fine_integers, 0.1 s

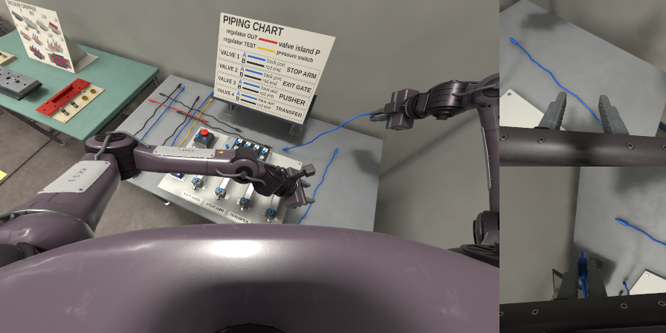R 577 -448 1082, 54 16 -83, -84 14 -52, 11. L 321 -197 996, 8 -71 -70, -99 -11 0, 44. Base. Head 0 62. Camera 120 -3 1564, 47 0 -88, 0 -100 0
57679,-44800,108185,-17393,19139,-3477,1143,32096,-19666,99555,18594,-16630,7844,4431,0,0,0,13,10813

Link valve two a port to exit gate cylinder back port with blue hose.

54697,-43339,112363,-16603,18852,-1692,23,32066,-19662,99530,18598,-16632,7842,4430,-4,27,2,-5,10816
